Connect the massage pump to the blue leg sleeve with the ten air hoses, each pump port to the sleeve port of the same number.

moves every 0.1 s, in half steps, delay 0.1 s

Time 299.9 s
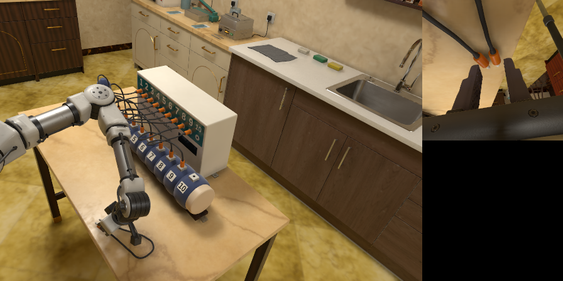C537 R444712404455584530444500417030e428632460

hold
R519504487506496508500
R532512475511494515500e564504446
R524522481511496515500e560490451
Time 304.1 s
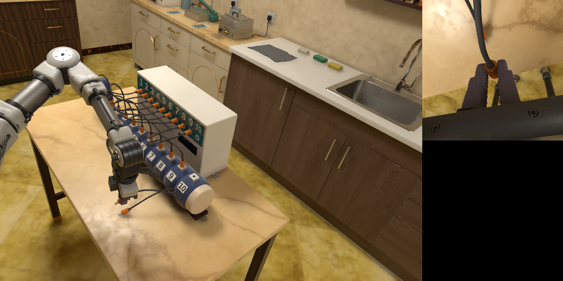C537 R456690415488598515554519418014e402608469

R541462514519436493500e533484483
R541462514526438493500e542480478
R541460516534440494500e554490473
R541460516538440495500e563480462
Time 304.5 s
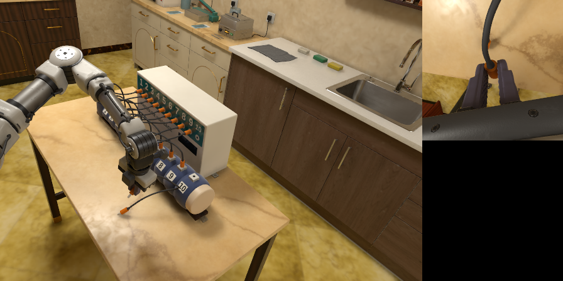C537 R465682418485596523585524453014e411606465

R543462518546442495500e572462446
R544462519553444493500e575456433
R550464521560446488500e579464425
R555466525563450485500e579476422
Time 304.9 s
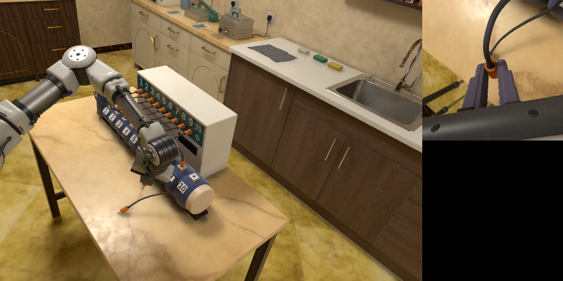C537 R473675422476587542596529496013e422600456

R561474530562458482500e577488421
R570484535559466479500e571498422
R575500542544478485500e559516440
R572516545526488491500e545532462
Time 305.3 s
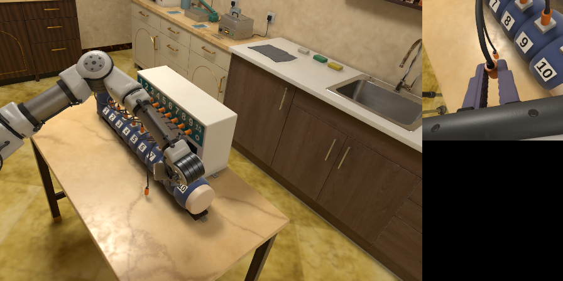C537 R486670428467567567593510536014e438597439

R559524542512496495500e532536480
R545520533508500496500e523528485
R526512519
R510506506
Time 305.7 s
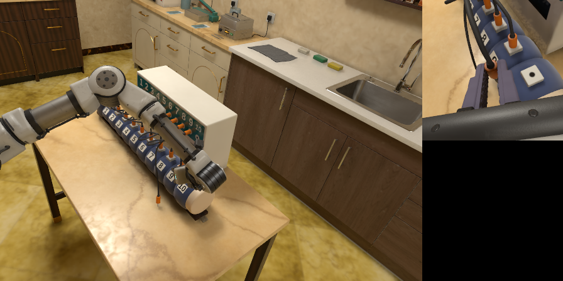C537 R498673436466559573591500542014e446603433

hold
hold
hold
hold
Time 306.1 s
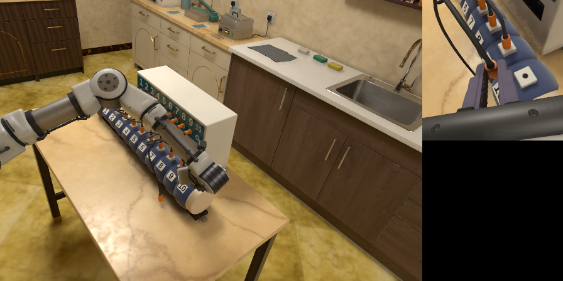C537 R500674437467559574591499542014e446604433

hold
hold
hold
hold
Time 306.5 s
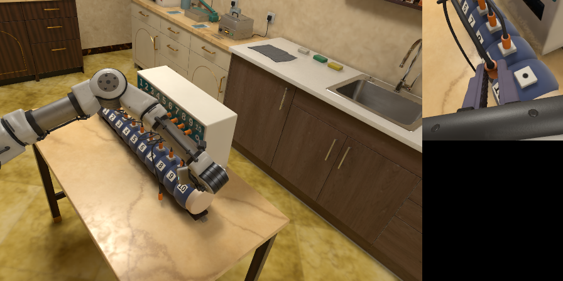C537 R500674436467559574591499542014e446604433

hold
R515502507500498500500
R532504514
R540506518502500501500
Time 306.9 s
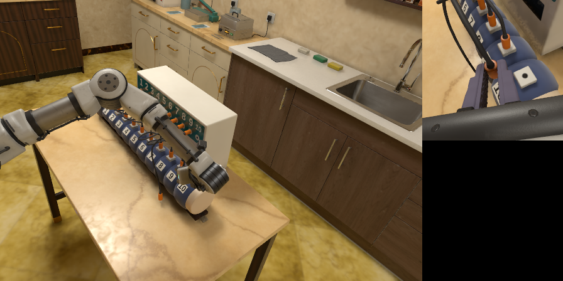C537 R501674437466559573591499542014e447605433

R538506517
R531506516
R524510512
R513514506
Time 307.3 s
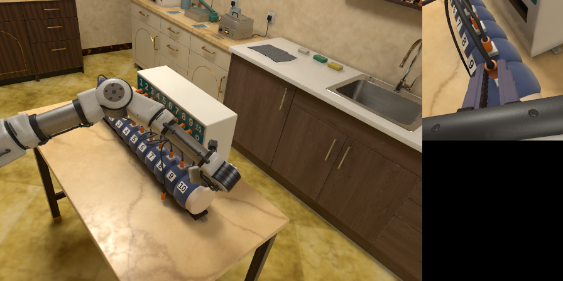C537 R509676441466558574591500542014e451611429

R504514501
R501514498
R500516500e508506494
R500518500
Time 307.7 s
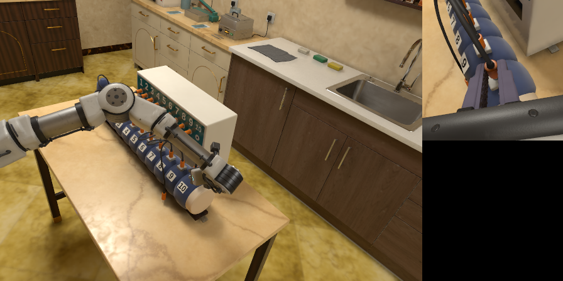C537 R510678441466558574591500542014e451612429

R500518500
R503524500498500499500
R503526500
R502528501496500499500
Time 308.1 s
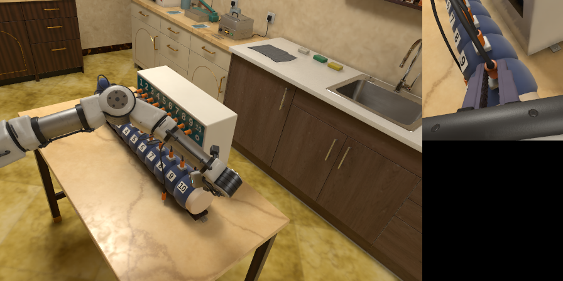C537 R510681441465558574590500543014e452614428

R502534501494502498500
R502540501
R502544501
R502544501491500498500
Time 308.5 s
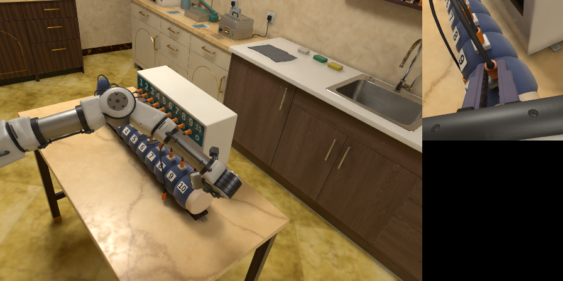C537 R510682441465557574590499543014e453615428

hold
R503526500493502499500
R503516500494502500500
R503506500
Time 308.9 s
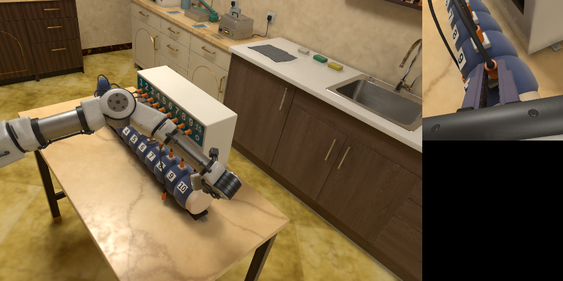C537 R510683441465557574590499543014e453616428

R503500500497500500500
R503498500
hold
hold
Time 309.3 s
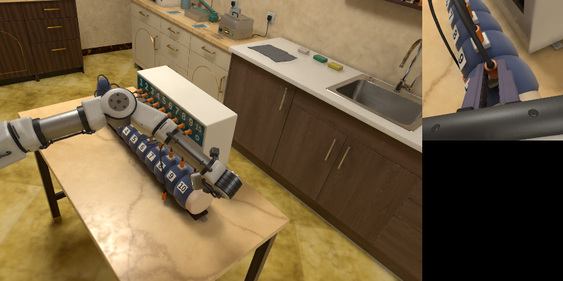C537 R510683441465558573590500543014e452615429

R504496498
R504496498500502497515
Re501490496
hold
R501498498500500500500
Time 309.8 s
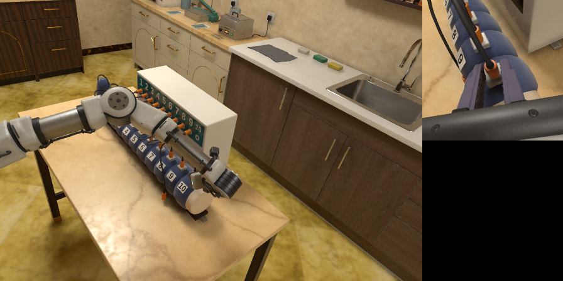C537 R510682441466558574590500543028e452614429

R500500497
R505498488
R506496474498504499500
R487502463494516495500
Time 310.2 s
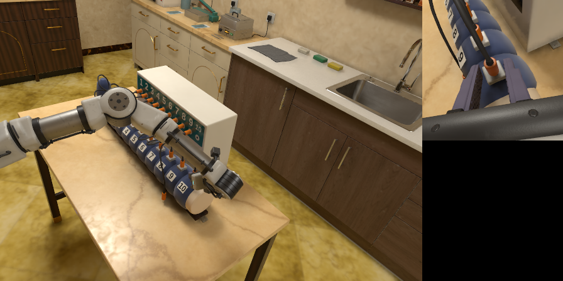C537 R511682439466559574591500542029e453614427

R458510460486530491500
R428518473482540490500e435436568
R409526486481546489500e416444584
R400540497482552487500e402478603
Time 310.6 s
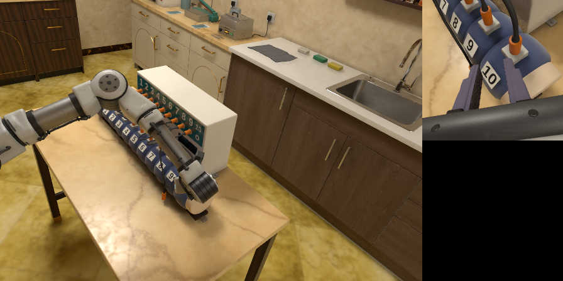C537 R498685433491568573599496517029e441603440

R404550502483556486500e393516614
R420568511486556486500e397538604
R440584518489554485500e403560591
R464586522492544488500
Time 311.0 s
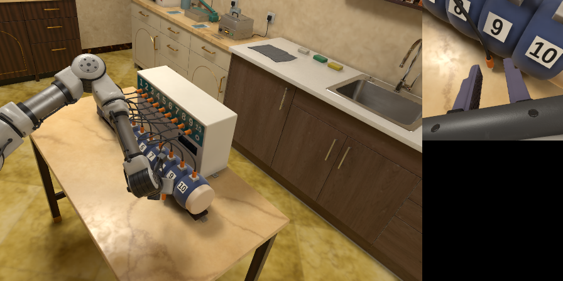C537 R483696434522573564597486482029e425606457

R482574519493534489500
R494546513497520495500
hold
hold
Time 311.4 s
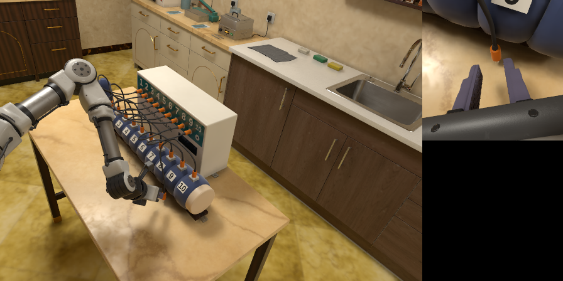C537 R479709437539574555591480463029e413615467

R500500500
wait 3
R500502503
hold
hold
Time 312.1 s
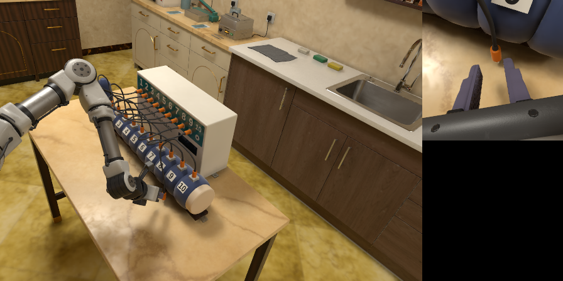C537 R479709438539574555591480463029e413616467

hold
R511510509500512503500
R522520521498522506500
R523526525498520506500
R520528522499514504500
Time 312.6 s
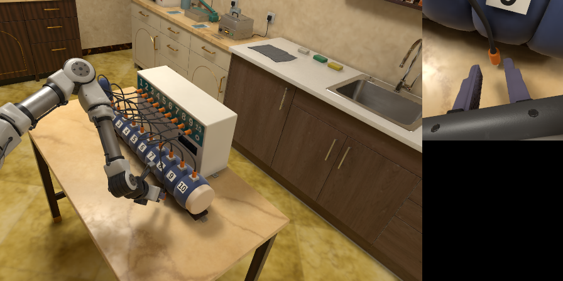C537 R482711440542575551587482455029e410615468

R517526517
R514522514
R506514508
hold
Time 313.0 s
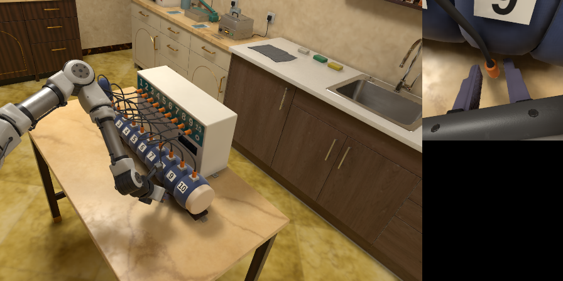C537 R485716444543576549585483451029e410618468

hold
R500498500500500500471
hold
hold
hold
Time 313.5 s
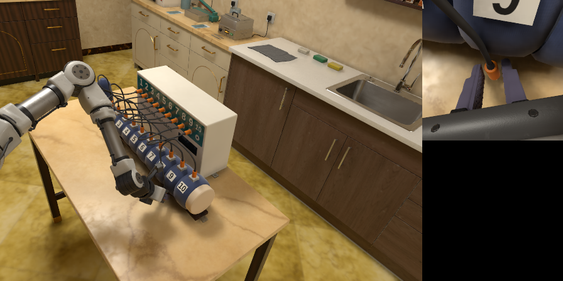C537 R485717444543576549585483451016e410618468

hold
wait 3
R495482493497496497500
R490460484492488491500
R488436477483474483500e476476503
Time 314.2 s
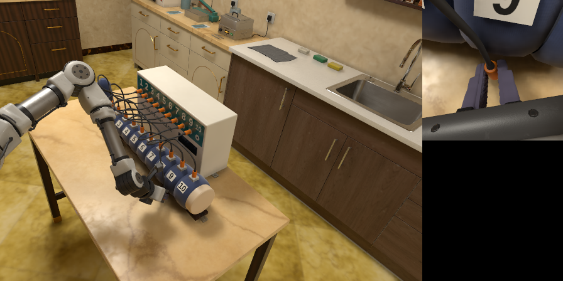C537 R485715443543576549586482452014e410617468

R491424474475460474500
R498426475469450469500
R505438478464444465500
R510448482463440463500e478528513
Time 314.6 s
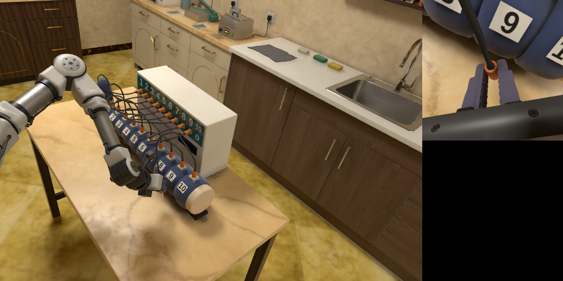C537 R483701438544577547590461480014e404615470

R511454483461438462500e487534510
R513454482461438462500
R511454481463438463500
R508456481463438463500
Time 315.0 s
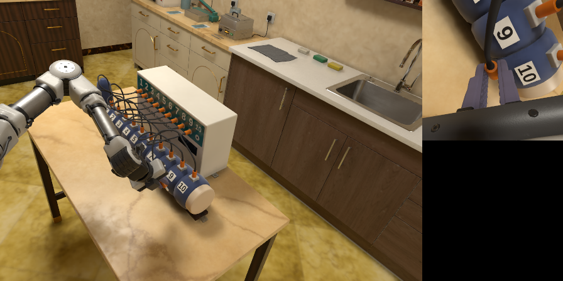C537 R486689434544578544570440538014e400624473

R508456481463436463500
R508454481463436463500e511538499
R509452484462436465500e514530496
R512452489462436465500e513530498
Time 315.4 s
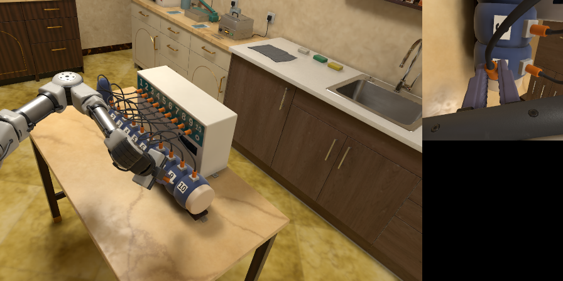C537 R487681431544579543534442574014e401631473

R514452496462436465500e513524498
R516452506462436468500
R519448518463438469500e503494500
R526450543465442470500e489490504
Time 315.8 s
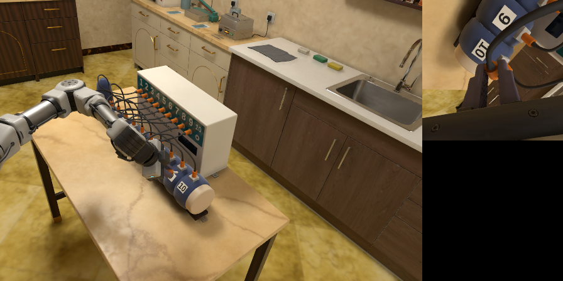C537 R490670430544580540482464592014e404636473

R534454571468446473500e482506506
R536472593474456478500e475524508
R532490605482468485500e469522508
R520512603491480489500e464524509
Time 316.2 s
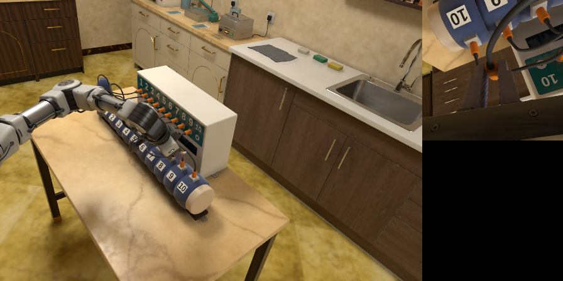C537 R496661443544582538444492582014e401637473

R508528596495488493500e459528508
R503544586e461534506
R500546578e462532505
R498542564e473538501
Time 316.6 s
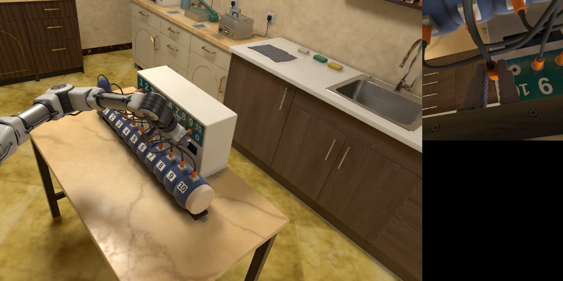C537 R499666463544581538435500576014e393643475

R497532550e480534499
R498518527500500500500
R499506510
hold
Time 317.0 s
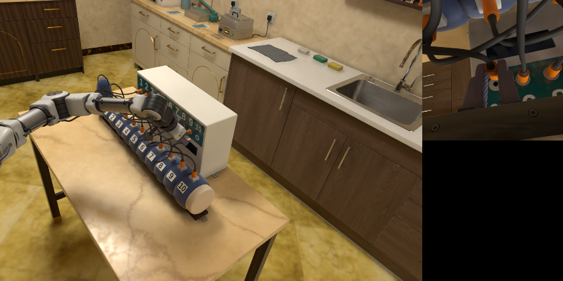C537 R499673474544581538435500576014e389649475

hold
hold
R516502506499500502500
R530502515497502503500
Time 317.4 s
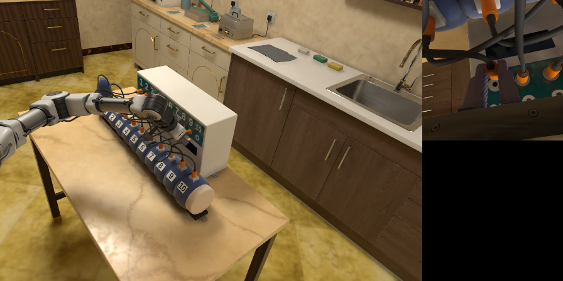C537 R499673474544581538435500576014e389649475

R531502516
R521500515500500500500
R517498511
R514498512
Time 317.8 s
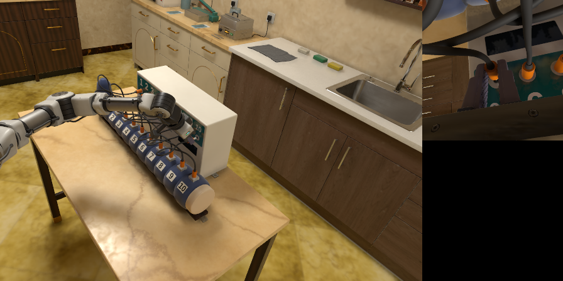C537 R505673477543582537435500576014e393648474

R514500512
R514500512
R516502516501500498500
R517502517e506494500
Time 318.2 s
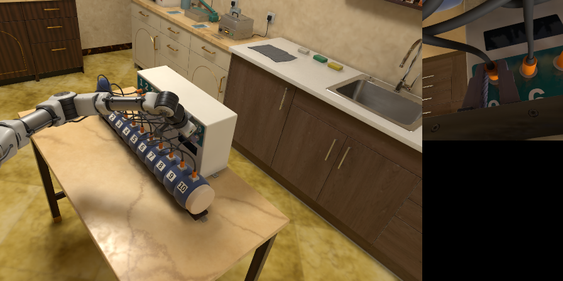C537 R507673479543583536436500577014e396648474

R519502518503500497500
R525502523504500495500
R528502526
R531502529505500494500
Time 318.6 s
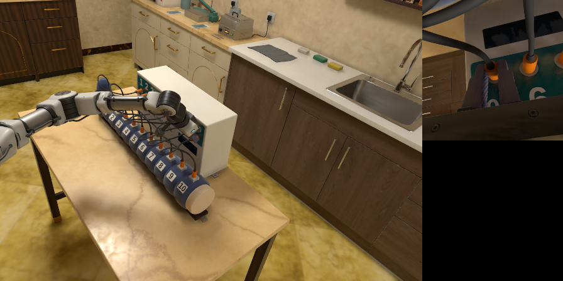C537 R508673480543583536436500577014e397647473

R528502526
hold
R520502520504500493500
R512502513502500494500
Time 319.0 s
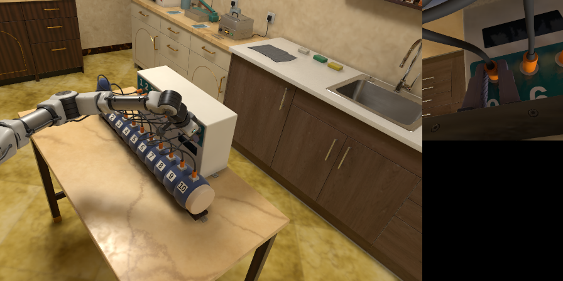C537 R508673480542583536436499577014e398647473

R506502508
R502500504
R502500504
R502500504501498498500
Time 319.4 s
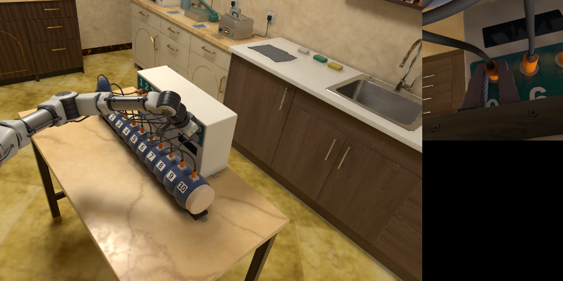C537 R508673480543582536436500577014e397648474

hold
R502500504500500500500
hold
hold
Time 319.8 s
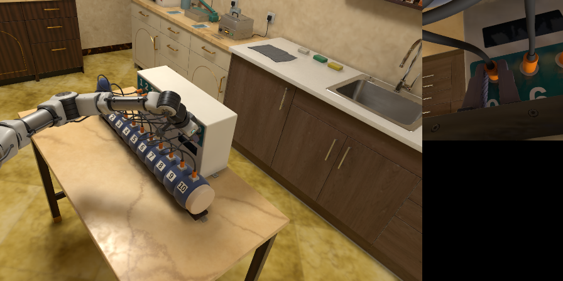C537 R508673480543583536436500577014e397648474

R497500500
R494500498501500498515
hold
hold
hold
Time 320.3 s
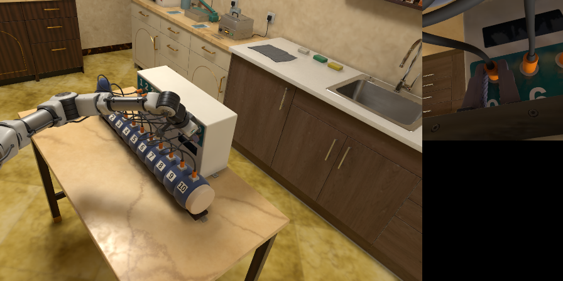C537 R508673480544582536436500577021e396648474

R498496499497498503500
R497476497491498511500e518468500
R491450492482500521500
R483420486473500532500
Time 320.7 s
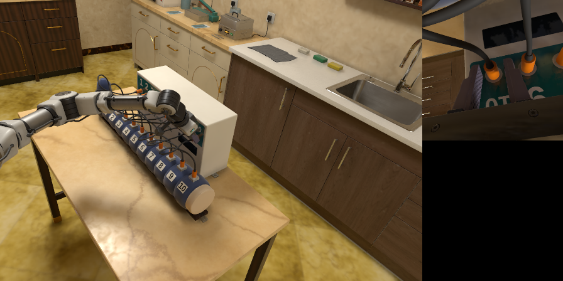C537 R507671480541584535435500576029e397646474

R474404478465500541500
R469396474463500544500e560386475
R465398470464500543516e546366468
R450406457470498535500e515378473
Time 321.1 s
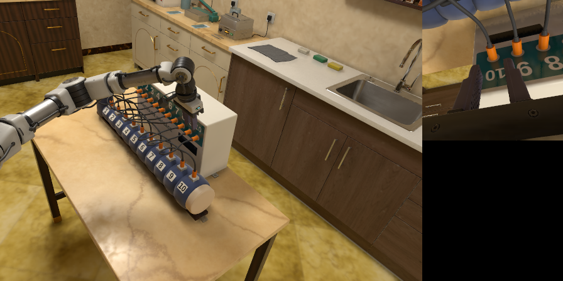C537 R503653476516598513436500577029e409628470

R431424442478500526540e479402485
R416448429487500515540e432416500
R402470420495500506540e410446513
R399482415497498500540e406472518
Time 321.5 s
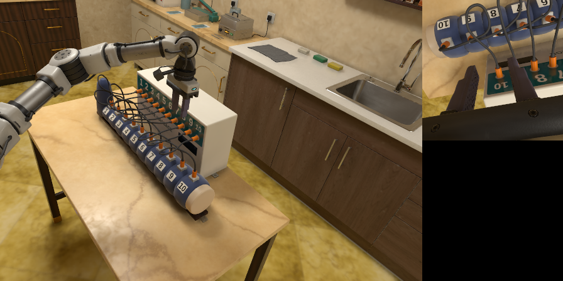C537 R490637464497600498436500577046e405606467

R402484417497500500540e413486516
R414486428499500502535
R433488443
R462496468
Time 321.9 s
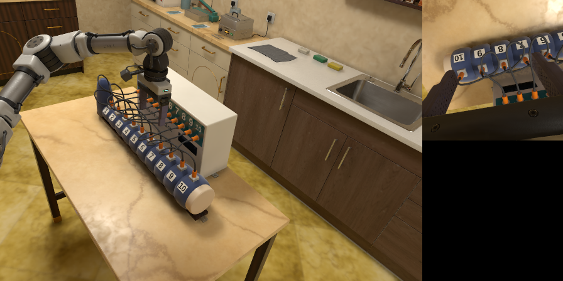C537 R470633448496600497436500577104e388601470

hold
R498504499
hold
hold
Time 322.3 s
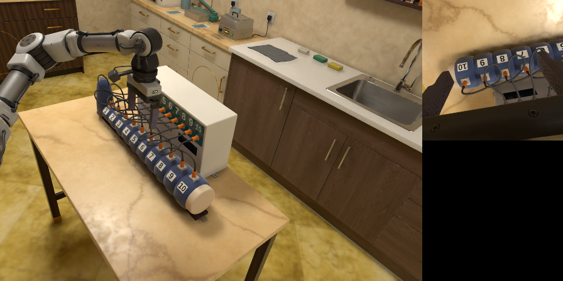C537 R465632444496600497436500576110e384601470

hold
hold
hold
hold
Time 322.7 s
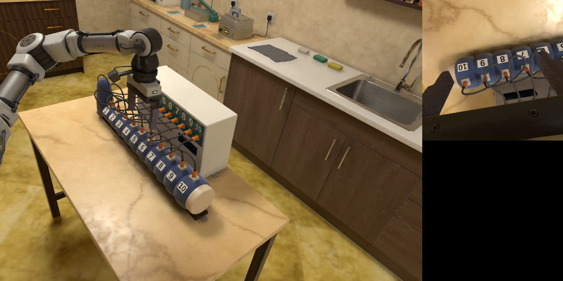C537 R465632444496600497436500577110e384601470

hold
hold
hold
hold
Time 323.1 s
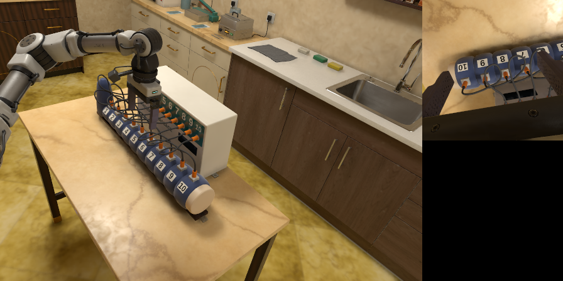C537 R465632444496600497436500577110e384601470

done
